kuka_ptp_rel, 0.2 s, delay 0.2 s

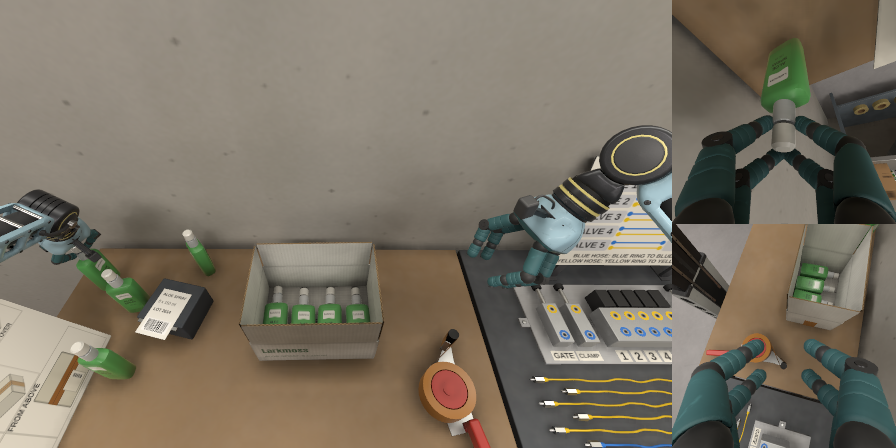R joints 29 61 -17 111 100 -102 23, 401 -249 348, -13 48 -86, 97 26 0, 40, tips 19 -28 131, 19 28 131, -19 28 131, -19 -28 131. L joints 75 56 -107 49 -115 45 164, 570 629 177, 29 49 -82, -86 50 0, 18, tips 19 17 130, 19 -17 131, -19 -5 130, -19 5 130. Torso joints 919. Base. Head 0 49. Camera 133 1 756, 66 0 -75, 0 -100 0

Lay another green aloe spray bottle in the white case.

R: PTP_REL {A1 0.04, A2 -0.02, A3 -0.02, A4 0.03, A5 -0.01, A6 -0.01, A7 0.05}
R: GRIP(40.0)
L: PTP_REL {A1 3.98, A2 2.70, A3 3.84, A4 4.78, A5 5.98, A6 1.79, A7 -12.74}
L: GRIP(3.5)
